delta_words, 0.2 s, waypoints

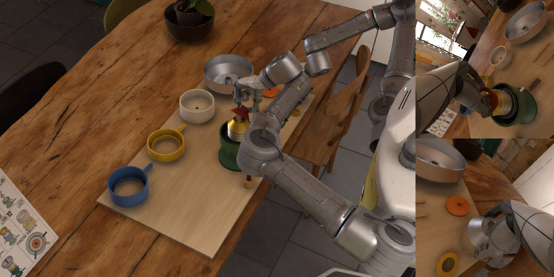R 338 1334 1534, 0 100 0, -18 0 98, 78, tips 11 4 134, 26 99 136, 7 98 135, -11 47 60. L 106 1171 1249, -20 95 -24, 78 0 -63, 14, tips 16 -29 122, 18 -71 123, 7 -48 69, -11 -46 61. Base. Camera 1396, -1 72 69, 100 1 0

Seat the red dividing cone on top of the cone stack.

R right 0 tipaway 0 close 15t496521499i499492501m500490499r500500500 L up 5 tipaway 1 tipright 1 close 14t500493499i501506498m500499499r500500500 B500500500
